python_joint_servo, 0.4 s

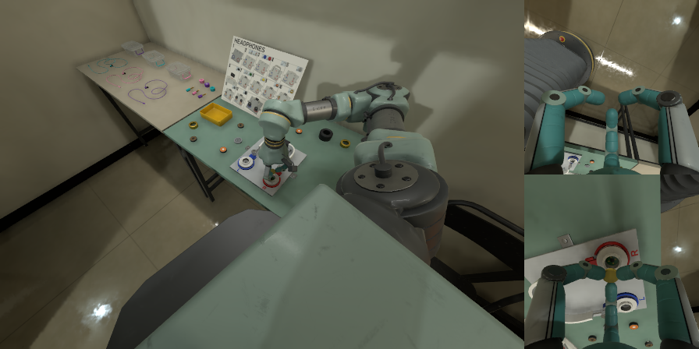R joints 57 70 -70 134 -140 109 152, 332 -318 63, -1 0 -100, 57 82 0, 19, tips 0 -18 132, 14 8 132, -15 8 132. L joints 74 80 -60 134 -127 127 74, 314 369 199, 0 0 -100, 42 91 0, 22, tips 0 19 133, 17 -10 132, -17 -9 133. Torso joints 361. Base. Head -41 55. Camera 78 -47 584, 43 -37 -82, -66 -75 0
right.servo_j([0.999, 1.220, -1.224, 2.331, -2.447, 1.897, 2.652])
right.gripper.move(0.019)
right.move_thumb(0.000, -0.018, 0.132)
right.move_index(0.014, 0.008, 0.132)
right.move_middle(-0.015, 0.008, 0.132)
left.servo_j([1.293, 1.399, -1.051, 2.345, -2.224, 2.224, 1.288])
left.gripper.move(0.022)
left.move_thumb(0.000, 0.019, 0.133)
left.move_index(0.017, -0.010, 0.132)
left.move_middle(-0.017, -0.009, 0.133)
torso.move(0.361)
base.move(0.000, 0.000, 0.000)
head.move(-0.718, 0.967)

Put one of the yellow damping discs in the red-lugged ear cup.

right.servo_j([0.927, 1.200, -1.249, 2.306, -2.508, 1.832, 2.676])
right.gripper.move(0.004)
right.move_thumb(0.000, -0.015, 0.130)
right.move_index(0.010, 0.006, 0.130)
right.move_middle(-0.011, 0.005, 0.130)
left.move_thumb(0.000, 0.018, 0.133)
left.move_middle(-0.016, -0.009, 0.133)
head.move(-0.716, 0.967)
